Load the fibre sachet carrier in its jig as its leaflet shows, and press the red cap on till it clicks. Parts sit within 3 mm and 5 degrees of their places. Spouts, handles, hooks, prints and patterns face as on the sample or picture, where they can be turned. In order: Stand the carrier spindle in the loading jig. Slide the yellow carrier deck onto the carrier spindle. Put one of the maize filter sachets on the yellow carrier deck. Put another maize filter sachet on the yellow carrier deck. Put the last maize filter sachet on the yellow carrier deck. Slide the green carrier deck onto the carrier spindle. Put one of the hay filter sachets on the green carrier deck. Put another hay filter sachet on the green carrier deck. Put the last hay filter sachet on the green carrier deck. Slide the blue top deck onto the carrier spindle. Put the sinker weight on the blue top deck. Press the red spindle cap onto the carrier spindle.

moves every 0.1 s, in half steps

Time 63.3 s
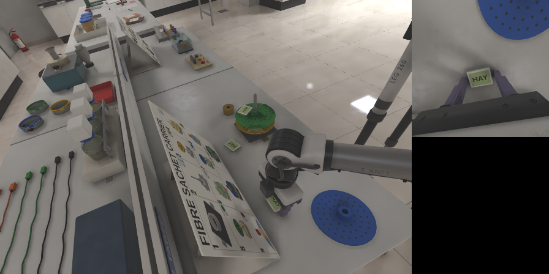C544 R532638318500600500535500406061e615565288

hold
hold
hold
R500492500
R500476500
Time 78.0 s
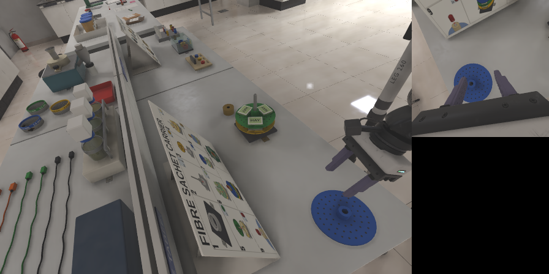C544 R566615315456590496489499599061e674560286

R522550427499502506500
R513554456
R506544481
R501528496
R500512500
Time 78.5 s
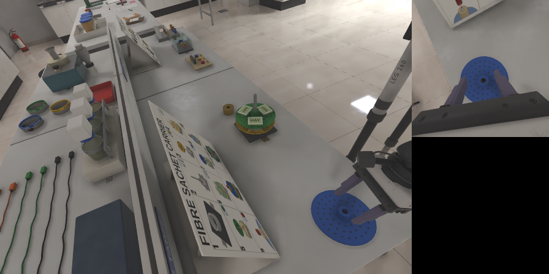C544 R568625307455589496490500599061e683569289

hold
hold
R504512503498500500481
R507528505
R507536505
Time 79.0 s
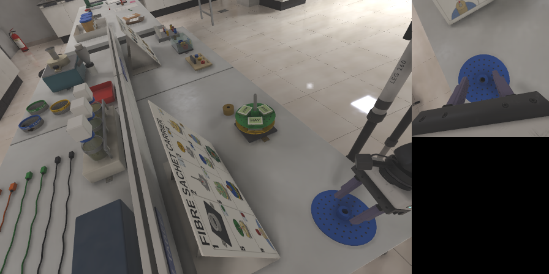C544 R569629307455589495490500599047e683570289

R506538503
R504532501498500500500
R502522500
R500510500
hold
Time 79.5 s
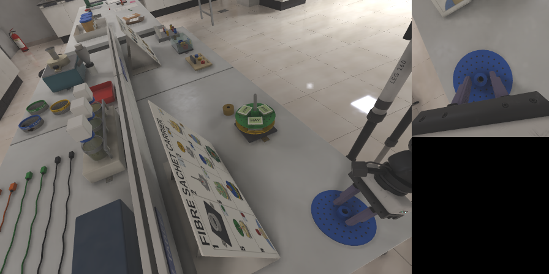C544 R570635308455589494490501599042e683574290

hold
R500500500
R500500500500500500460
R500500500500500500460
R500500500500500500460
R500500500500500500460
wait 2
R500498500
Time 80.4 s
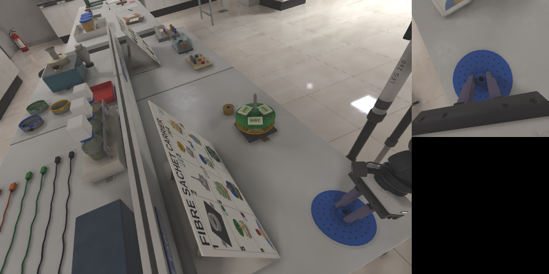C544 R570635308455589494490501599026e683574290

R500482500
R500460502
R499428506
R495402515
R485390536
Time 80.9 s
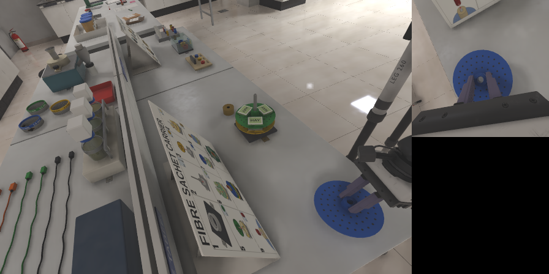C544 R569621309455589494489501599026e683566289

R474392558
R464410583502500500500
R454432599502498500500
R448452610
R447464618
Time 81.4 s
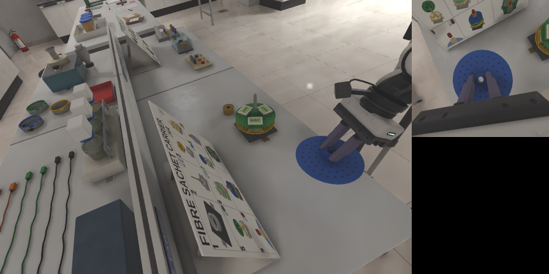C544 R559599331455589494488501599026e661549286

R446468620
R446470620
R447470618502500500500e350474530
R447470618502498500500e350488538
R445470618e348504550
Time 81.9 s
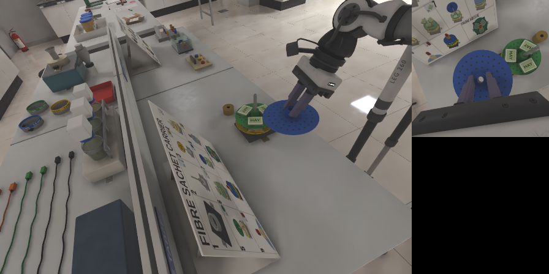C544 R544591363456589494487501599026e622538292

R446472620e355500566
R447478618e363512575
R450486612e380510581
R457506594e411508568
R471522568502500502500e441506554
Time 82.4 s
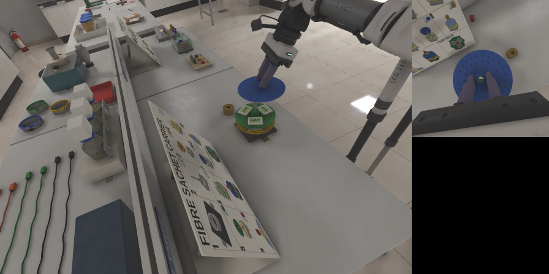C544 R530587392455589493487501599026e588539311

R485532536
R493534513
R500522502
hold
R500500500
